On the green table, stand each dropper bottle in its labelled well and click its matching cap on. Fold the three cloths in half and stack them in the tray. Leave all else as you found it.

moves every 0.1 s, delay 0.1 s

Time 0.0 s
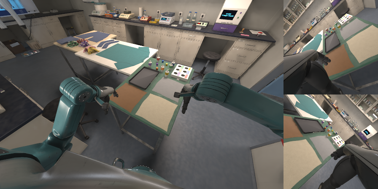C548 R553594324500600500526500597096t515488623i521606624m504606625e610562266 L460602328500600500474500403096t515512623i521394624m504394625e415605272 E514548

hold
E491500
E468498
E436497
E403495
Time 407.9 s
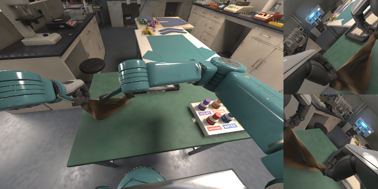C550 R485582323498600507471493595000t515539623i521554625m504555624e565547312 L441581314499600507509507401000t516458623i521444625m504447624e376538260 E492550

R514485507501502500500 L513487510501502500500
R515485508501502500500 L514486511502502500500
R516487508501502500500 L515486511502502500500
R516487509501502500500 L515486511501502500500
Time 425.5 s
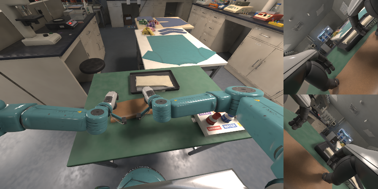C550 R506609338495592539478461589025t516527624i521566625m504567625e587568301 L463610329495592539501539408025t515473624i521433626m504433625e395557279 E492550

R496502509 L495503503
R496502508t500499500 L495503503t499503501
R496502506 L496502502
R497502505 L497502502
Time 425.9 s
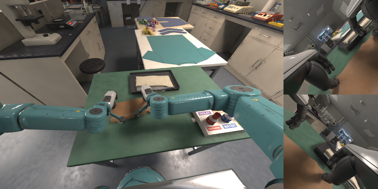C550 R504609341495592539478461590025t515527624i521566625m504567625e586568301 L462610330495592539501539408024t516472624i521433626m504433625e394557278 E492550

hold
L498503501
L498503501t498503500
hold
Lt497503500
hold
R500501501t502500500 L499502501
R500499501 L499500501
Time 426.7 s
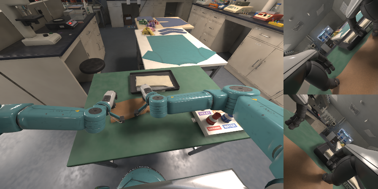C550 R504609341495592539478461589025t515526624i521566625m504567625e585568301 L462610330495592539501539408025t515473624i521433626m504433625e394557278 E492550

R500496501 L499497500t497504501
R500491499 L499492499
R500487497t499500500 L500487497499500500500
R501484495499499500500 L501484495498500500500t502498500
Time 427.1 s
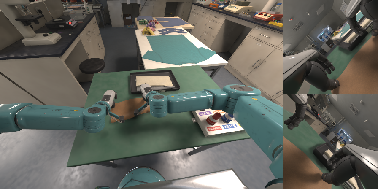C550 R504607341495592539478461589025t516526624i521566625m504567625e586567302 L461608330495592539501539408028t513476625i521433626m504433625e393555277 E492550

R503484493497499500500 L502484493496499500500t502497499
R504486489494498500500 L503486489494498499500t502497499e503489504
R505488487492497499500 L505488485492497499500
R506489486492497498500 L505490484492497499500
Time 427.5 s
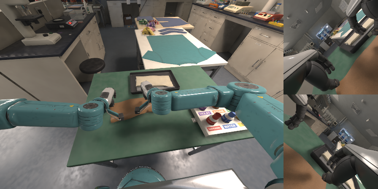C550 R505601337495594533476466591025t515526624i521566625m504567625e588563302 L462601326495594533503533406026t514474624i521433626m504433625e394551279 E492550

R506491485491497498500e506488502 L505491483492497499500
R506492484491498498500e506488502 L505492483491497499500
R506494484492498498500 L506493483491497498500
R506497483492497498500 L506496483491497498500
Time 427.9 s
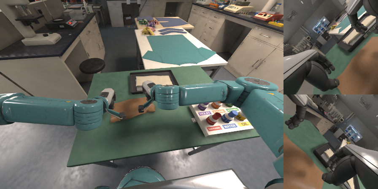C550 R508597330496598521472478593025t515526624i521566625m504567625e591559302 L465598318495598521508521403025t515473624i521433626m504433625e396550281 E492550

R507501483491497498500 L505500482492497498500
R507502484492497499500 L505502483492497498500
R506503485493498499500 L505503485493498499500e505500504
R505503488494498498500 L504502488494498499500e505499504
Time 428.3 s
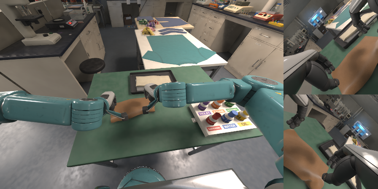C550 R510597323497599510467490594025t515526624i521566625m504567625e594558301 L467598311498600509513509401025t515473624i521433626m504433625e398550282 E492550

R503503491495498498500 L503502491496499499500e503500502
R502501494 L502501494497499499500
R501501497498500500500 L501501496
hold
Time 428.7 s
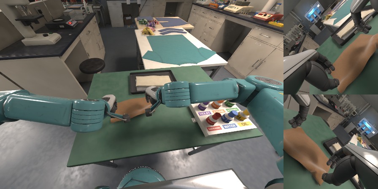C550 R512598319499600504465496594025t515526624i521566625m504567625e594558301 L468598307499600504514504401025t515473624i521433626m504433625e399550283 E492550

R500500500
hold
hold
R500502500t500498500i500503500m500502500 L500501500t500502500i500498499m500498500
